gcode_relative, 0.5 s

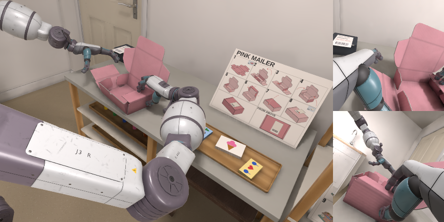R 765 -66 72, 4 67 -74, 6 74 67, 50, tips 22 16 154, 30 85 155, 5 88 155. L 761 226 96, -1 -77 -64, -100 1 0, 119, tips 21 45 130, 30 -160 130, 6 -160 131. Base. Camera 135 -665 641, 64 47 -60, 64 -76 9

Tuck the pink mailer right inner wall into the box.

T1 G91 G1 X0.0 Y0.0 Z0.0 A0.0 B0.0 C0.0 S35.4
T2 G91 G1 X13.2 Y-45.9 Z-36.7 A0.0 B0.1 C-3.4 S119.0
